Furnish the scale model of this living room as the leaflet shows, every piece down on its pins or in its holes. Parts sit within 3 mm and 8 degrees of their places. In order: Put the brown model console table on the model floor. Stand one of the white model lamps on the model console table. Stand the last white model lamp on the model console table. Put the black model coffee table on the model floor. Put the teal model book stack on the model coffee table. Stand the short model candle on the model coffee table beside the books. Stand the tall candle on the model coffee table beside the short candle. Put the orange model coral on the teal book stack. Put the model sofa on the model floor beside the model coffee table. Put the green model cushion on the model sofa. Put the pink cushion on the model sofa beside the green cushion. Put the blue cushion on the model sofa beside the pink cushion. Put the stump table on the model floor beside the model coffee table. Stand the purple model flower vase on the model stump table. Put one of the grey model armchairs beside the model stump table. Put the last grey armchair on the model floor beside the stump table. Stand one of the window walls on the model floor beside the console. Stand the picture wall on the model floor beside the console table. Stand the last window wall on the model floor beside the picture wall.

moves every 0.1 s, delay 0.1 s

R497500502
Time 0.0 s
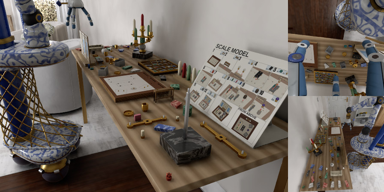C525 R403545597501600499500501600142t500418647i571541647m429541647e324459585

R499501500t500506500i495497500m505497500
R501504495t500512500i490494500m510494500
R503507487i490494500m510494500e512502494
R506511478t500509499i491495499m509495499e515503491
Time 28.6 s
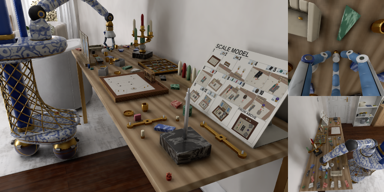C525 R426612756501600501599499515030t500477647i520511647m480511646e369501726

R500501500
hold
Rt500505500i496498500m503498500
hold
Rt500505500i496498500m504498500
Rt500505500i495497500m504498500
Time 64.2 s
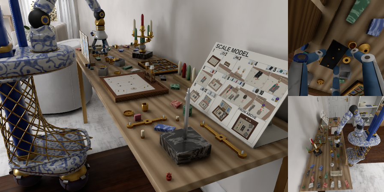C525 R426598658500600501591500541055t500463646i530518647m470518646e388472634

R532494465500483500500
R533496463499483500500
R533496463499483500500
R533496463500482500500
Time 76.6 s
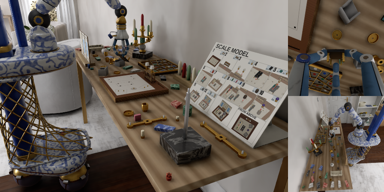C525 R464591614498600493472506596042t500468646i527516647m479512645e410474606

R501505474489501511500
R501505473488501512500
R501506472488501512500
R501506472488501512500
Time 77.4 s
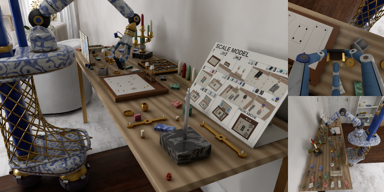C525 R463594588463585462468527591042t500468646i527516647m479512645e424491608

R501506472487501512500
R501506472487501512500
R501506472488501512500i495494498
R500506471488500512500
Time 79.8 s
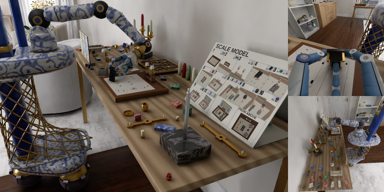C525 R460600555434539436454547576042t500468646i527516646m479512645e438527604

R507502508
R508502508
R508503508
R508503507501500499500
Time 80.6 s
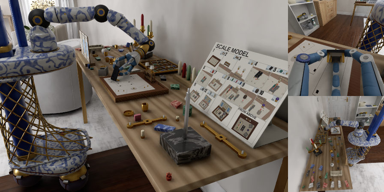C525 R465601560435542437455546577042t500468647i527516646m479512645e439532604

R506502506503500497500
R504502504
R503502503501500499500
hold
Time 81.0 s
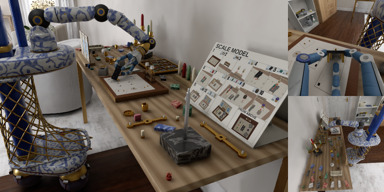C525 R467601562436546438457545578042t500468647i527515646m479512645e439531604

hold
R502501502500500499500
R503501503502500498500
R505502505504500496500t500504499i494495498
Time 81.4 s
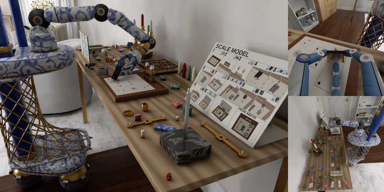C525 R468601562437547439457545578042t500468647i527515646m479512645e439530604

R506502506505500495500
R507501507506500493500
R508501507508500491500
R508502507510500490500e496471490
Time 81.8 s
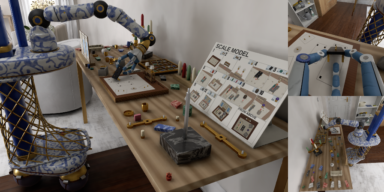C525 R470602564441557442461542582042t500468647i526516646m479512645e438525604

R507503507511500490500
R506503507511500489500
R506503506512500488500
R506503506512500487500
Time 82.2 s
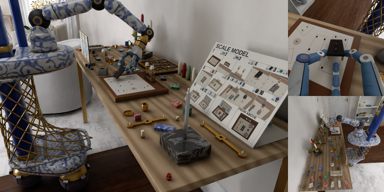C525 R473603567452573452467535588042t500468647i526516646m479512645e436513602

R505503506512500487500
R504503505512500488500
R504503504512500488500
R503504504512500488500
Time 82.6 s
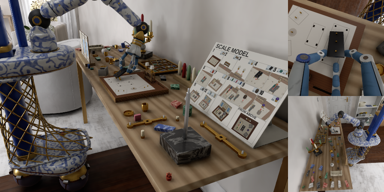C525 R475604569468589467472524593042t500468647i526516646m479512645e431500597

R503504504513500488500
R502504503512500488500
R502505502511500488500
R502504502510501489500
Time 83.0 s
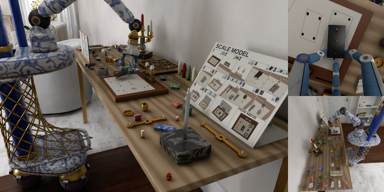C525 R477606571486598484475512596042t500468647i526516646m479512645e426491590

R501504502509501491500
R501504502507500494500
R501503502504500496500
hold
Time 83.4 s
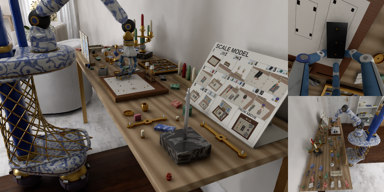C525 R478607572500600497477503597042t500468647i526516646m479512645e422486582

hold
hold
R501503501
hold
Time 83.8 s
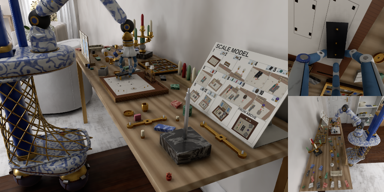C525 R478607572502600498477502597042t500468647i526516646m479512645e422486582

R500502502
R500502502
hold
hold
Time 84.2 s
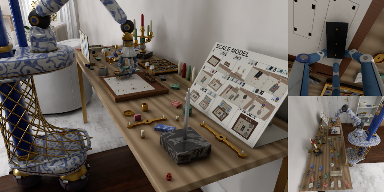C525 R478608572502600498477502597042t500468647i526516646m479512645e422486582

Rt500503500i497495499
Rt500501500i499498500
Rt500499500i501500500
Ri501501500m499501500
Rt500498500i502501500m498501500
Rt500498500i502501500m497502500
Rt500494500i505503500m492504501
Rt500489500i510505500m486508501
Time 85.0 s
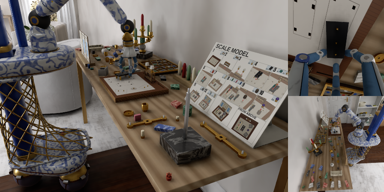C525 R478608572502600498477502597047t500465647i528518647m477513645e422486582

Rt500489500i511505500m484509501
Rt500493500
Ri505502500
hold
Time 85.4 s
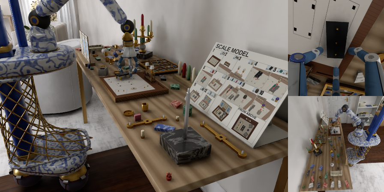C525 R478608572502600498477502597074t500454647i538522647m462522646e422486582

hold
hold
R501499502
R500496502
R500491501500499500500
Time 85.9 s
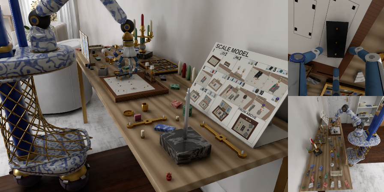C525 R478607572502600498477502597076t500454647i540523647m460523646e422486582

R499487500500497500500
R497486499500494501500
R494486498500491501500
R492488496500488501500
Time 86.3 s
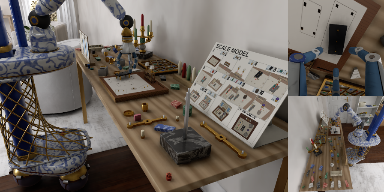C525 R476601571501600499470502596076t500454647i540523647m460523646e419482581

R491492495500485501500
R490494494500484500500
R489495495501484501500
R491495495500486501500
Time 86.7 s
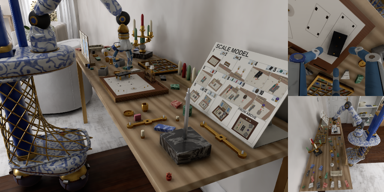C525 R472596568502600499450502586076t500454647i540523647m460523646e414478577

R493496496500488501500
R495497498500491500500
R496499500500495500500
R499501501500498501500
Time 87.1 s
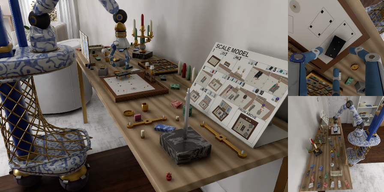C525 R468594566501600500436501577076t500454647i540523647m460523646e411475574

hold
R501502501500500500500
hold
hold
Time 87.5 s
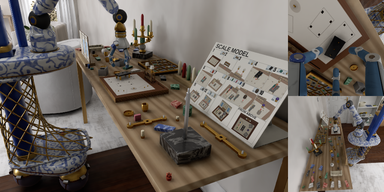C525 R468594566501600500435501576076t500454647i540523647m460523646e410475574

R500509502
R500517502
R500523502
R500526502
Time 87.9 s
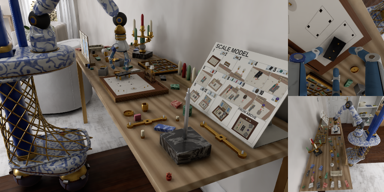C525 R468599566501600500435501576076t500454647i540523647m460523646e412477573

R500522502
R500515502
hold
R500503501
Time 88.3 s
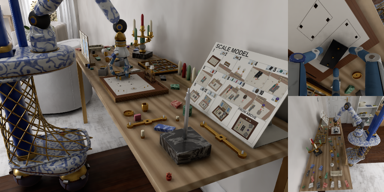C525 R468607566501600500435501576076t500454647i540523647m460523646e416481573

R501502501
hold
Rt500510500i491495500m509495501
Rt500511500
Rm508496500
